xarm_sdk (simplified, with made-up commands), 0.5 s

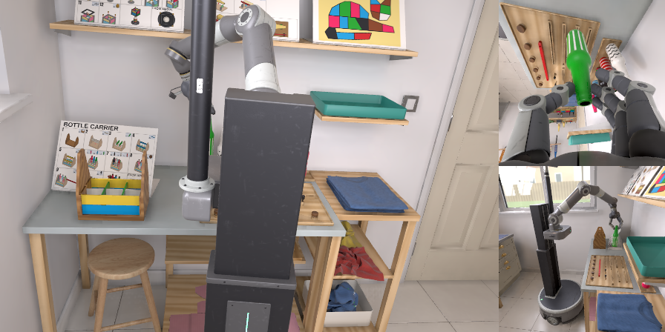R 644 211 358, 20 -40 -89, 96 25 10, 24, tips 0 -23 175, 30 32 178, 0 25 179, -30 32 178. Base. Camera -971 51 814, 92 -2 -38, 1 -100 9
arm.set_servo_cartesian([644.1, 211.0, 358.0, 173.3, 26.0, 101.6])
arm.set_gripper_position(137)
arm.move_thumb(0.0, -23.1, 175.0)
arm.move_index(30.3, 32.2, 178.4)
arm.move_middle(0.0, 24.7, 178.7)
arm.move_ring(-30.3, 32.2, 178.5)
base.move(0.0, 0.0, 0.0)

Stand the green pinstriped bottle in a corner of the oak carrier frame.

arm.set_servo_cartesian([600.2, 330.3, 379.3, 173.4, 26.0, 100.1])
arm.set_gripper_position(53)
arm.move_thumb(0.0, -10.1, 170.0)
arm.move_middle(0.0, 7.8, 172.8)
arm.move_ring(-30.3, 32.3, 178.4)
